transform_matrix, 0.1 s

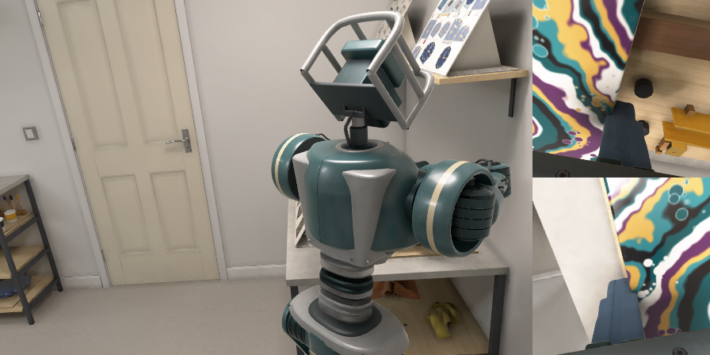R 456 135 96, 0 0 -100, 66 75 0, 0. L 626 329 96, 26 -23 -94, 66 75 0, 0. Base. Camera -645 -591 770, 55 77 -33, 79 -61 -11
right matrix: -0.751 0.660 -0.001 0.456 0.660 0.751 0.002 0.135 0.002 0.001 -1.000 0.096; gripper: 0.000
left matrix: -0.708 0.656 0.261 0.626 0.616 0.755 -0.226 0.329 -0.346 0.001 -0.938 0.096; gripper: 0.000
base: 0.000 0.000 0.000

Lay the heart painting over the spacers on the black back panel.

right matrix: -0.751 0.660 0.000 0.457 0.660 0.751 0.003 0.135 0.002 0.002 -1.000 0.097; gripper: 0.001
left matrix: -0.708 0.656 0.261 0.626 0.616 0.755 -0.227 0.328 -0.346 0.000 -0.938 0.097
base: -0.007 0.006 0.000
